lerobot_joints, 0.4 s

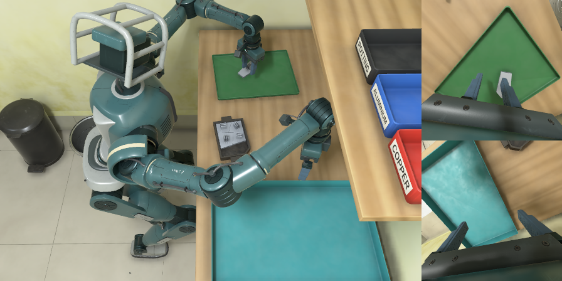R joints 124 35 -105 64 -67 107 -131, 531 -270 259, 0 0 -100, 35 94 0, 110. L joints 99 56 -90 100 97 -96 77, 464 275 90, 0 -1 -100, -53 85 -1, 41. Torso joints 253. Base. Camera 210 -811 1183, 5 56 -82, 100 -9 0
{"right_j1.pos": 124.0, "right_j2.pos": 34.7, "right_j3.pos": -104.8, "right_j4.pos": 63.8, "right_j5.pos": -67.4, "right_j6.pos": 107.1, "right_j7.pos": -131.1, "right_grip.pos": 100, "left_j1.pos": 99.4, "left_j2.pos": 55.5, "left_j3.pos": -89.8, "left_j4.pos": 100.1, "left_j5.pos": 97.0, "left_j6.pos": -96.3, "left_j7.pos": 76.8, "left_grip.pos": 37, "t1.pos": 253.4, "forward.pos": 0.0, "left.pos": 0.0, "turn_left.pos": 0.0}

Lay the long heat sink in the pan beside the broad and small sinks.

{"right_j1.pos": 124.0, "right_j2.pos": 34.7, "right_j3.pos": -104.8, "right_j4.pos": 63.7, "right_j5.pos": -67.4, "right_j6.pos": 107.1, "right_j7.pos": -131.1, "right_grip.pos": 100, "left_j1.pos": 97.0, "left_j2.pos": 60.5, "left_j3.pos": -90.0, "left_j4.pos": 93.3, "left_j5.pos": 93.9, "left_j6.pos": -95.4, "left_j7.pos": 76.2, "left_grip.pos": 37, "t1.pos": 253.4, "forward.pos": -0.1, "left.pos": 0.0, "turn_left.pos": 0.0}
